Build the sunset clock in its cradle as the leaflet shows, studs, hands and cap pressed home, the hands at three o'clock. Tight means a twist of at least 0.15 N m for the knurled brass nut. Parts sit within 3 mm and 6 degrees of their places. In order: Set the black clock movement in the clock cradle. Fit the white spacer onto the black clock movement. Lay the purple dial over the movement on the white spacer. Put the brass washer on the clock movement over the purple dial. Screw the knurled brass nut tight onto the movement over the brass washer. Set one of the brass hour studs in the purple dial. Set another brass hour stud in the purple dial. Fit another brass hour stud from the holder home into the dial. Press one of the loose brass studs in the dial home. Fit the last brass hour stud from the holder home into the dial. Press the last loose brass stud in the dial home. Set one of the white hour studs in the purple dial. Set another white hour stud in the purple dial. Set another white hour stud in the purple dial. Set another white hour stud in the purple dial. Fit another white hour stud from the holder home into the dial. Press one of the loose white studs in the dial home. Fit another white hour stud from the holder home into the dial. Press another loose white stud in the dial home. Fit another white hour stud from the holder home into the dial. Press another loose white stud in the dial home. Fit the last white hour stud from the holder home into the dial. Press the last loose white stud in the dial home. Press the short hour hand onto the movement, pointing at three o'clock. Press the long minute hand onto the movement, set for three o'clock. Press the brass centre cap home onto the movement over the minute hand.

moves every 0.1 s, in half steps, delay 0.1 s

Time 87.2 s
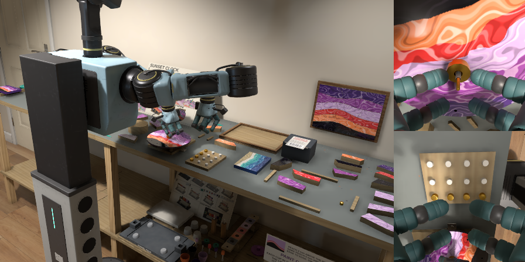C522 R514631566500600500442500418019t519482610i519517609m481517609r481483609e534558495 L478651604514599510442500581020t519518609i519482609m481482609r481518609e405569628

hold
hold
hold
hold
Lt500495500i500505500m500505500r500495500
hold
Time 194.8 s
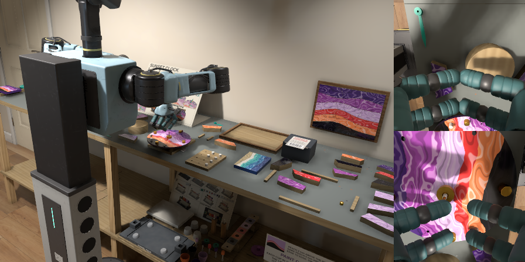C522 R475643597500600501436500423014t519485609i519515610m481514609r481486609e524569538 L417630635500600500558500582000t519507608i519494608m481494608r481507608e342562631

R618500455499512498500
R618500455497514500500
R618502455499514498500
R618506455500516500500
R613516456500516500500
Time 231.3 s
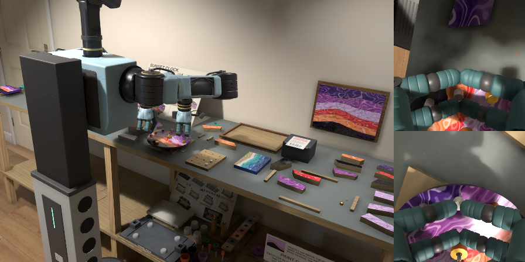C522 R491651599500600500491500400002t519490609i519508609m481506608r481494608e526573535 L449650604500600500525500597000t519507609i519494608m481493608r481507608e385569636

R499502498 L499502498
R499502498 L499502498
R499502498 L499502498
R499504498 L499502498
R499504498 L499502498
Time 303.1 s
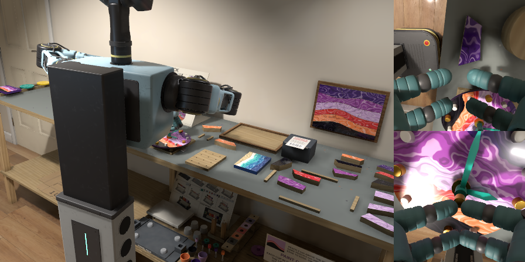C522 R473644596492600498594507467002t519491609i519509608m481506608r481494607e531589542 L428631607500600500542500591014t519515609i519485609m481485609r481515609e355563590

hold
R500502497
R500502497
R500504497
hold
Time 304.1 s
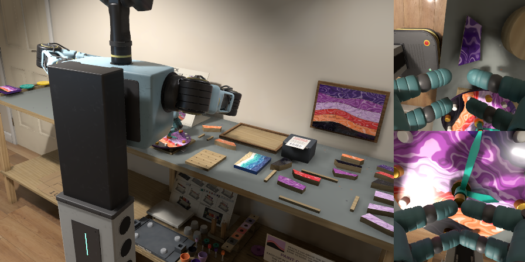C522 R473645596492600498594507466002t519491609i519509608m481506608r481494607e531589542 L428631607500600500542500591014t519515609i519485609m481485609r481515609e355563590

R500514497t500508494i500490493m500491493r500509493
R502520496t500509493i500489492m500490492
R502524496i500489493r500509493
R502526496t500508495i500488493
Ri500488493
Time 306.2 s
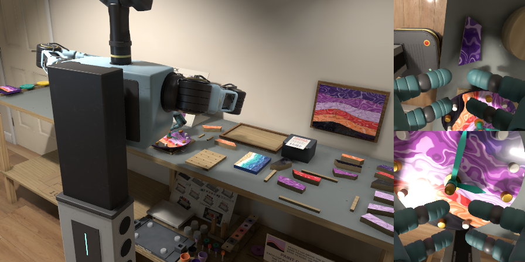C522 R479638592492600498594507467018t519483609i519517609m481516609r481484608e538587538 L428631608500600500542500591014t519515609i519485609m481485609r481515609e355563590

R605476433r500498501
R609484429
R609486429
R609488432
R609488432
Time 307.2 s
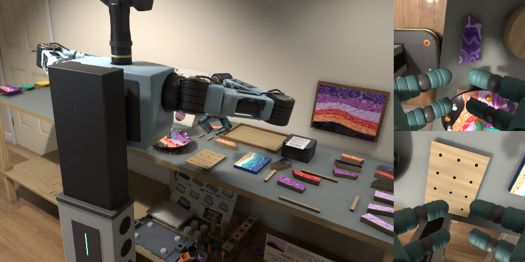C522 R527631563491600498594508467019t519482609i519518609m481517609r481482609e567580496 L428631607500600500542500591014t519515609i519485609m481485609r481515609e355563590

R565492459
R537496476
R516498488
hold
hold
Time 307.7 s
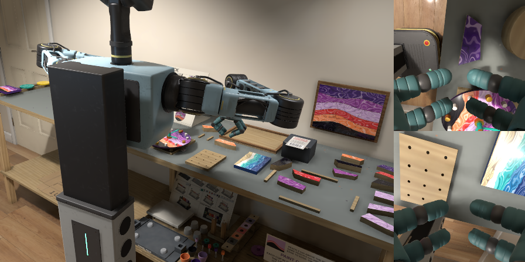C522 R535630557491600498594507467019t519482609i519518609m481517609r481482609e568578487 L428631607500600500542500591014t519515609i519485609m481485609r481515609e355563590

hold
hold
hold
hold
R500500497
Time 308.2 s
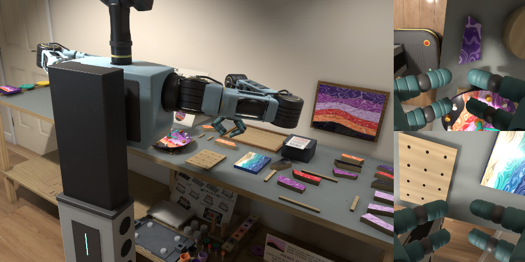C522 R535630557492600498594507467019t519482609i519518609m481517609r481482609e568578487 L428631607500600500542500591014t519515609i519485609m481485609r481515609e355563590

hold
hold
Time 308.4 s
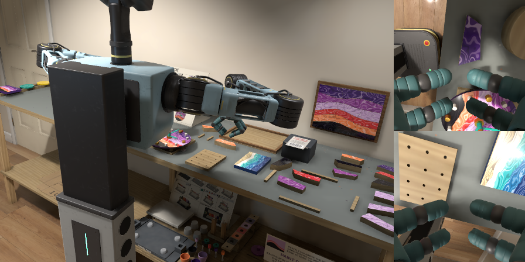C522 R535630557492600498594507467019t519482609i519518609m481517609r481482609e568578487 L428631607500600500542500591014t519515609i519485609m481485609r481515609e355563590

R499500498
hold
hold
hold
hold
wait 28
done
